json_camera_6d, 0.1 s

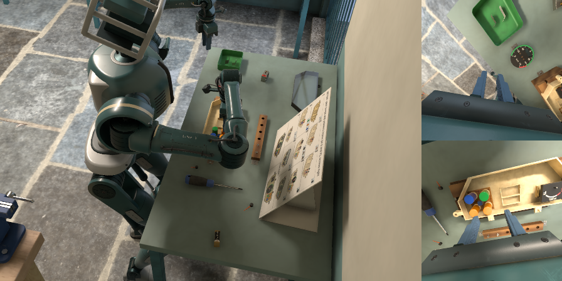R 60 -64 1617, -3 67 74, 18 -72 67, 55. L -17 -403 1869, -2 68 74, 44 66 -60, 22. Base. Camera 1256, 3 -68 -74
{"right": {"position": [0.060, -0.064, 1.617], "rotation": [-0.983, -0.152, 0.103, 0.182, -0.722, 0.667], "gripper": 0.055}, "left": {"position": [-0.017, -0.403, 1.869], "rotation": [0.896, -0.317, 0.310, 0.443, 0.664, -0.602], "gripper": 0.022}, "base": [0.000, 0.000, 0.000]}

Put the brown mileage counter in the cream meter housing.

{"right": {"position": [0.056, -0.024, 1.582], "rotation": [-0.985, -0.143, 0.094, 0.169, -0.724, 0.668], "gripper": 0.055}, "left": {"position": [-0.017, -0.403, 1.869], "rotation": [0.896, -0.317, 0.310, 0.443, 0.665, -0.601], "gripper": 0.022}, "base": [0.000, 0.000, 0.000]}
